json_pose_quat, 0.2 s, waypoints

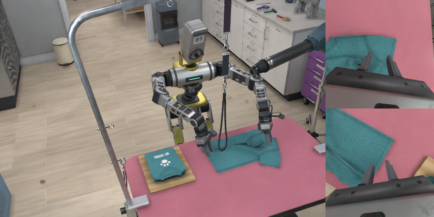R 643 -86 971, 25 26 -93, 73 -69 0, 32. L 684 243 986, 40 7 -91, 77 -57 29, 41. Base. Camera 1881 -550 2189, -81 15 -57, 23 97 -8
{"right": {"position": [0.643, -0.086, 0.971], "rotation": [0.070, -0.903, -0.389, -0.169], "gripper": 0.032}, "left": {"position": [0.684, 0.243, 0.986], "rotation": [0.063, 0.864, 0.458, 0.197], "gripper": 0.041}, "base": [0.000, 0.000, 0.000]}

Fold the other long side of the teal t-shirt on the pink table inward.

{"right": {"position": [0.654, -0.087, 0.971], "rotation": [0.078, -0.900, -0.383, -0.194]}, "left": {"position": [0.695, 0.241, 0.985], "rotation": [0.051, 0.888, 0.389, 0.238], "gripper": 0.045}}
